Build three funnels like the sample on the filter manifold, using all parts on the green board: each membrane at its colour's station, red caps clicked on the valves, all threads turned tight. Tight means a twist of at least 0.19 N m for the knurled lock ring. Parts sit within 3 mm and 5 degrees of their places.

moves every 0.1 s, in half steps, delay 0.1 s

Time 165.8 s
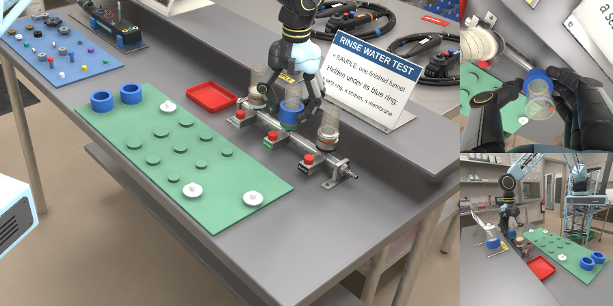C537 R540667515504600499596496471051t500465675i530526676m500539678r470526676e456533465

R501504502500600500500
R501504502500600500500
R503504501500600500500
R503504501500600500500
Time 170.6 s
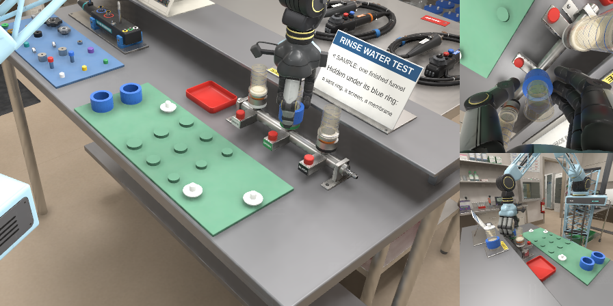C537 R540667514501600501514499599065t500455676i530542678m500543678r470542678e474530446

R502500499500400500500
R502498499501400502500
R503498501501402502500
R502500504500402500500
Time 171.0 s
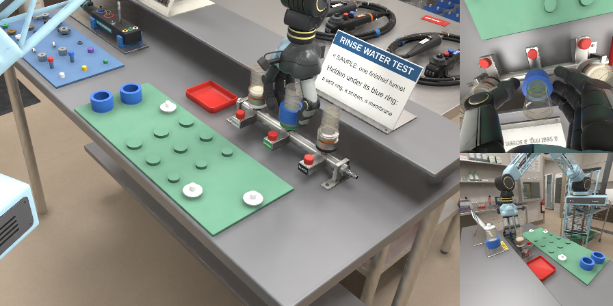C537 R541667514500600501446499584065t500455676i530542678m500543678r470542678e481531440

R499500503500400500500
R499498503500400500500
R503500501500400500500
R501502502500400500500
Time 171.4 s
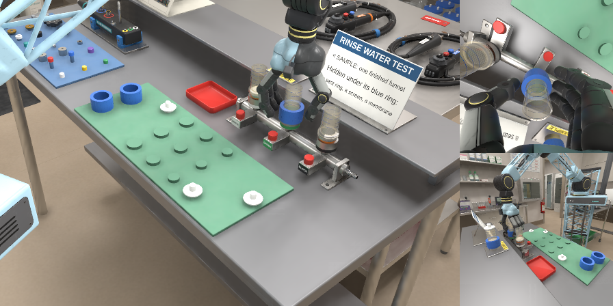C537 R541667515500600500405500530065t500455676i530542678m500543678r470542678e487534434

R498500501502400499500
R498498501502400499500
R498498501500400500500
R499500503500406500500t500502500i500498500m500497500r500497500
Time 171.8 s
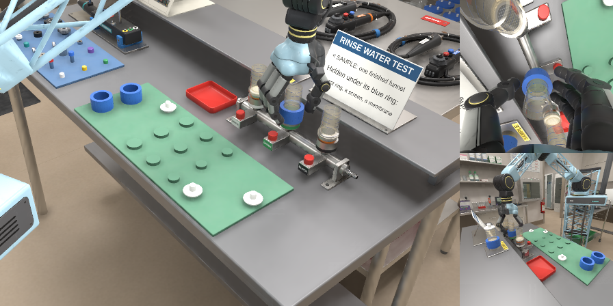C537 R541667515500600500408500462065t500455676i530542678m500543678r470542678e492537429

R499502503500420500500t500506500i500494500m500494500r500494500
R497500499502438499500t500509500i500491500m500491500r500491500
R499500498502466499500t500512500i500489500m500489500r500489500
R500500500t500512500i500489500m500500499r500489500
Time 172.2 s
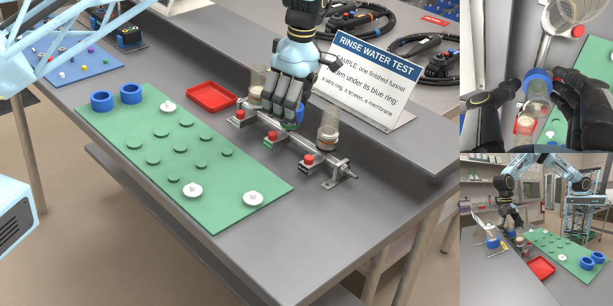C537 R541667515501600500443500418057t500459676i530538678m500539679r470537678e496540425

Rt500499500i500495500r500494500
Rt500498500i500495500m500501499r500496500
Rt500504498i500500499m500493499r500499499
Rt500512497i500497499m500490499r500497498
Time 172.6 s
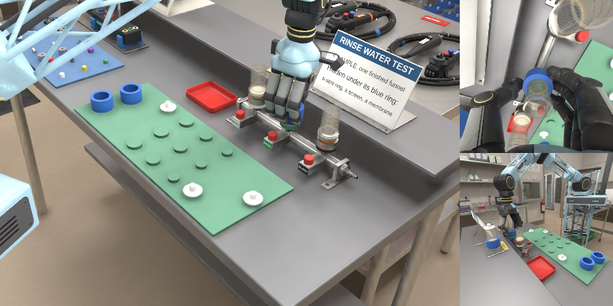C537 R541667515501600501447501415055t500462676i530529678m500540678r470528678e496540424

Rt500518495i500495498m500488498r500494498
R500498500500522500500t500516496
R499498498500550500500m500488498
R499498498500578500500
